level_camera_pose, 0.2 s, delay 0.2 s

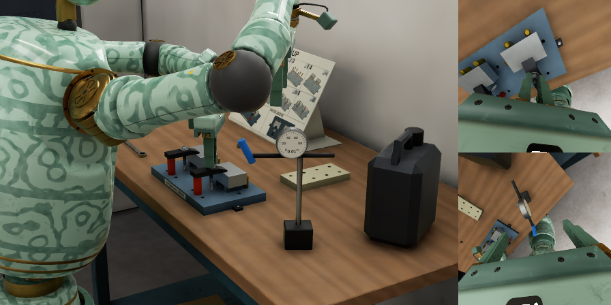R 88 383 1332, -1 100 0, -14 0 -99, 110. L -45 622 1595, 0 100 0, -20 0 -98, 13. Base. Camera 716, 0 35 94, 100 1 0
R522596583499600500486500401110 L489655649500600500480500402013 B500500500

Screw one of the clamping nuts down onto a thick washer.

L489655648500600500433500426010
